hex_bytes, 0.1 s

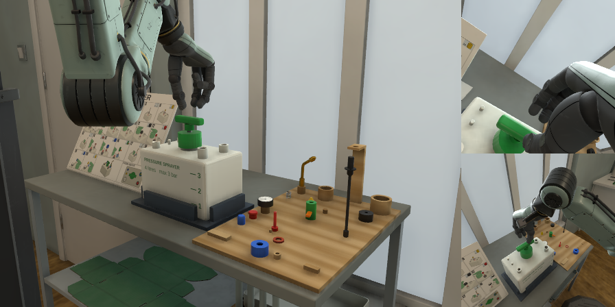R -101 114 983, -1 100 2, 68 0 73, 28, tips 19 33 149, 30 80 150, 8 79 150, -13 48 79. Base. Camera 385, 0 24 97, 100 1 0

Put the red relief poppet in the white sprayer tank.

8028027F6800800800C27800800800800800800800800800800800800800800800
